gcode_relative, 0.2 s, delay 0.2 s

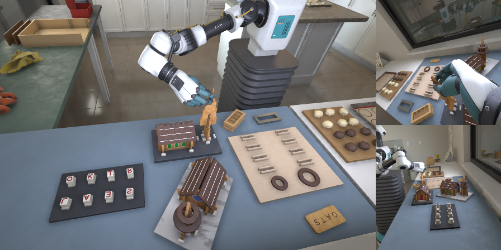R 483 -477 228, -3 86 -51, 100 4 2, 2, tips 15 38 124, 21 56 124, 3 55 123, -10 40 66, -22 39 59. Base. Camera 998 -679 624, -69 17 -70, 20 98 4

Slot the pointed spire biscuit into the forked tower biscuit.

G91 G1 X0.3 Y-0.9 Z-4.5 A0.0 B0.0 C0.0 S0.0
